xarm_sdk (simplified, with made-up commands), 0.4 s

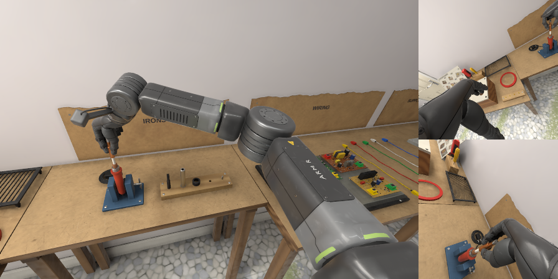R 646 -43 218, 5 2 -100, 90 44 5, 4, tips 16 35 124, 24 56 126, 7 53 125, -10 42 58, -22 41 53. L 357 431 392, 0 0 -100, -100 0 0, 96, tips 15 12 123, 21 -106 124, 4 -106 125, -13 -107 122, -28 -104 102. Base. Head -31 28. Camera 122 -45 558, 71 -45 -54, -51 -86 5
right.set_servo_cartesian([645.7, -42.6, 218.4, 177.1, 0.3, 116.1])
right.set_gripper_position(35)
right.move_thumb(15.7, 35.3, 124.1)
right.move_index(23.7, 55.8, 125.7)
right.move_middle(6.7, 52.7, 125.3)
right.move_ring(-10.3, 41.7, 58.1)
right.move_little(-21.6, 41.0, 52.8)
left.set_servo_cartesian([356.5, 431.0, 391.7, 179.9, -0.1, -90.0])
left.set_gripper_position(850)
left.move_thumb(15.0, 12.0, 123.1)
left.move_index(21.1, -105.6, 124.2)
left.move_middle(4.0, -106.2, 125.3)
left.move_ring(-12.6, -106.9, 121.5)
left.move_little(-28.2, -104.4, 102.2)
base.move(0.0, 0.0, 0.0)
head.move(-30.8, 28.1)

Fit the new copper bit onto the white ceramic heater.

right.set_servo_cartesian([645.9, -43.0, 218.8, 177.2, 0.4, 118.2])
right.set_gripper_position(48)
right.move_thumb(15.7, 34.2, 124.2)
right.move_index(23.6, 56.8, 125.7)
right.move_middle(6.7, 53.7, 125.3)
right.move_ring(-10.3, 41.8, 57.5)
right.move_little(-21.6, 41.0, 52.7)
left.set_servo_cartesian([356.8, 431.0, 391.7, 179.9, -0.2, -90.0])
base.move(0.0, 0.1, 0.0)
